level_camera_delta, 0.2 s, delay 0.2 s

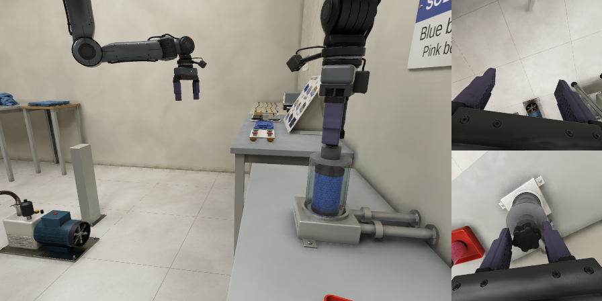R 203 100 471, 0 100 0, 50 0 87, 49. L -166 77 1130, 4 100 -4, -63 -1 -78, 94. Base. Camera 297, 0 27 96, 100 0 0

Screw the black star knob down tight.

R499499499500402500500 L500500500
